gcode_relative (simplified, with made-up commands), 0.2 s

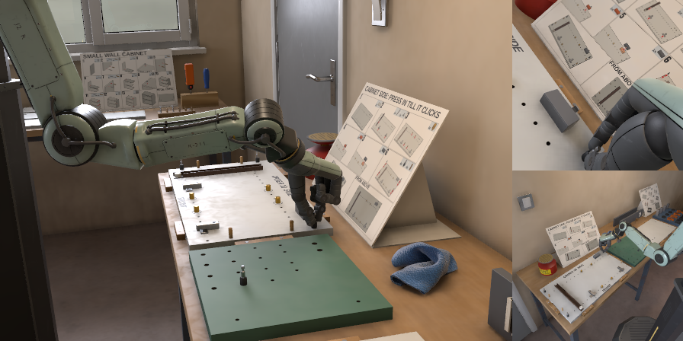R 491 374 24, 2 7 -100, 33 94 7, 0, tips 18 45 148, 22 67 150, 8 53 79, -14 51 70. Base. Camera 1021 -616 457, -54 79 -28, 83 55 -4

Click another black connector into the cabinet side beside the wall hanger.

M100 (thumb) -0.2 -1.1 -0.1
M100 (index) -0.2 1.0 0.0
